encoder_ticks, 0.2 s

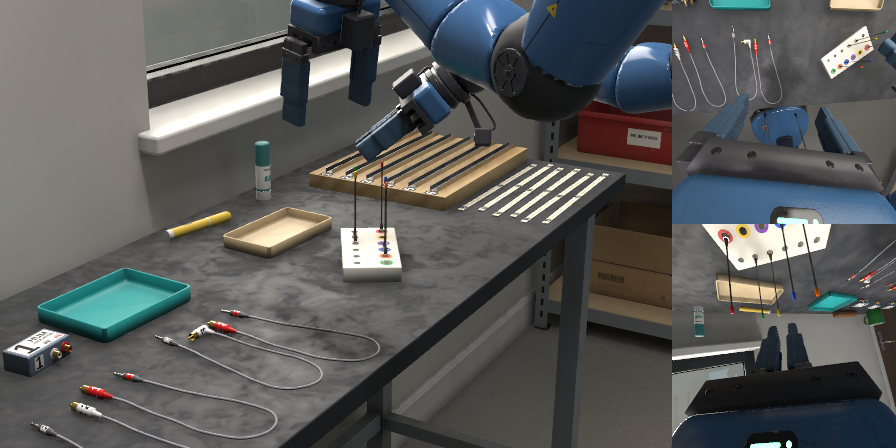R joints 26 5 88 41 -62 -57, 588 -325 166, 72 29 -63, -37 93 1, 14. L joints -31 29 90 1 -109 -171, 541 -71 288, 14 -11 -98, -39 -92 5, 94. Torso joints 820. Camera 62 1073 582, 36 -87 -33, -93 -38 0
2349,2105,3055,2513,1348,1395,14,1692,2379,3076,2064,806,105,94,820

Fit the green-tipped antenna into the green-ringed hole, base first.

2357,2145,3002,2522,1358,1374,14,1692,2377,3079,2064,804,105,94,820
